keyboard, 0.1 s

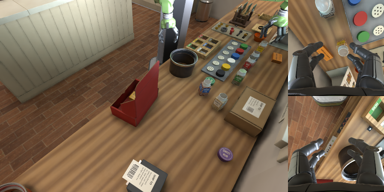R 167 604 998, 14 99 -4, 98 -14 -17, 65, tips 18 -41 146, 18 40 146, -18 40 146, -18 -41 147. L 821 578 968, 3 100 -5, -39 6 92, 68, tips 18 42 146, 18 -41 147, -18 -42 147, -18 42 147. Base. Camera 727, 0 77 64, 100 0 0

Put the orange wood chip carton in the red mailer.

L> d13 s3 k1 q4
